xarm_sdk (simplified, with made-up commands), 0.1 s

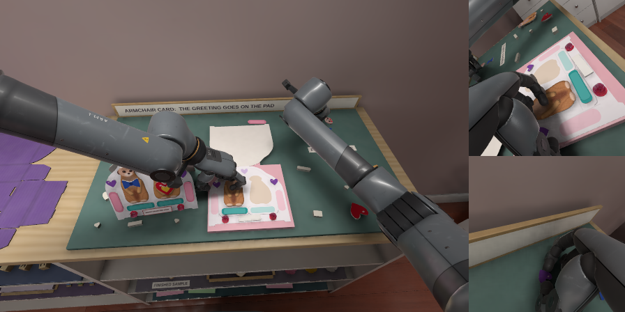R 721 -247 10, 17 17 -97, 58 -81 -4, 5, tips 17 30 107, 25 60 109, 6 44 69, -13 40 61. L 443 36 34, -2 6 -100, -19 98 7, 31, tips 17 -14 108, 27 -78 110, 6 -44 75, -13 -40 66. Base. Camera 126 0 554, 63 0 -77, -1 -100 0
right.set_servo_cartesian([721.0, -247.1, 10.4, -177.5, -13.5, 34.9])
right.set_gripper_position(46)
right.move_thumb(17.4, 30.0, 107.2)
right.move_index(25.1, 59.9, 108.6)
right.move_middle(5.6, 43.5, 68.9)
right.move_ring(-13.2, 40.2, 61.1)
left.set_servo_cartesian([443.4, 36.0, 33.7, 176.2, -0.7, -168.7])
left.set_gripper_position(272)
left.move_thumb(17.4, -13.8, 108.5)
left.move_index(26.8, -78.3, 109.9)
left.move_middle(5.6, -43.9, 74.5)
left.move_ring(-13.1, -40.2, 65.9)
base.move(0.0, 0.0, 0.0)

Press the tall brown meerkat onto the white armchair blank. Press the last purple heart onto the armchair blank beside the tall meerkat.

right.set_servo_cartesian([721.3, -247.2, 9.1, -177.5, -13.5, 34.9])
right.set_gripper_position(0)
right.move_thumb(17.7, 33.7, 106.0)
right.move_index(25.2, 56.5, 107.5)
right.move_middle(5.6, 43.5, 66.7)
right.move_ring(-13.2, 41.2, 59.1)
left.set_servo_cartesian([443.5, 35.0, 27.5, 176.1, -0.7, -168.7])
left.set_gripper_position(275)
left.move_thumb(17.5, -13.6, 108.4)
left.move_index(26.7, -78.2, 110.0)
left.move_middle(5.6, -44.0, 74.3)
left.move_ring(-13.3, -40.2, 66.0)
